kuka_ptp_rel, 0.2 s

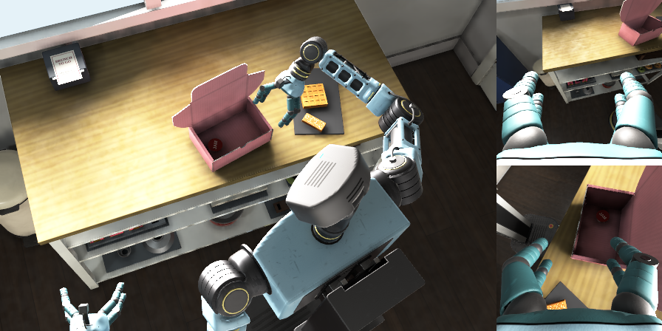R joints 46 47 -40 84 98 -90 14, 493 -192 156, -12 63 -77, 98 20 2, 88, tips 19 -52 131, 19 52 131, -19 52 131, -19 -52 131. L joints -39 19 79 120 104 -91 31, 259 489 230, 78 -36 -52, -44 -90 -4, 112, tips 19 66 131, 19 -66 131, -19 -66 131, -19 66 131. Torso joints 705. Base. Camera -146 391 1600, 33 -27 -91, -54 -84 5

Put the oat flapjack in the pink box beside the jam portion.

R: PTP_REL {A1 -1.95, A2 2.87, A3 0.42, A4 -3.23, A5 0.24, A6 -2.57, A7 -8.99}
R: GRIP(88.2)
